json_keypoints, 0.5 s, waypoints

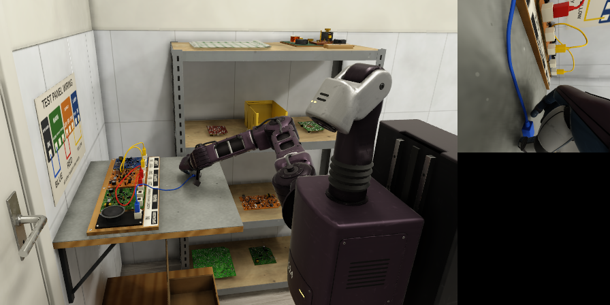R 263 -708 872, -35 -59 -73, 82 -56 6, 21, tips 12 17 105, 13 63 106, 5 37 62, -8 33 55, -18 33 50. Base. Camera 335 476 1434, -16 -91 -37, -99 16 2
{"arm": {"points": [304.3, -636.7, 959.1, 246.0, -696.4, 870.5, 279.5, -719.2, 873.1], "thumb": [11.5, 16.7, 104.5], "index": [12.6, 62.9, 105.6], "middle": [5.1, 36.7, 61.9], "ring": [-8.1, 33.5, 55.2], "little": [-17.9, 32.6, 49.8]}, "base": [0.0, 0.0, 0.000]}

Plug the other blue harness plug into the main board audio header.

{"arm": {"points": [303.9, -637.8, 957.4, 251.0, -701.1, 869.2, 273.5, -716.5, 871.0], "thumb": [12.1, 24.1, 104.7], "index": [12.6, 52.2, 105.7], "middle": [5.0, 36.6, 61.5], "ring": [-8.2, 34.1, 54.4], "little": [-17.8, 32.7, 49.9]}}
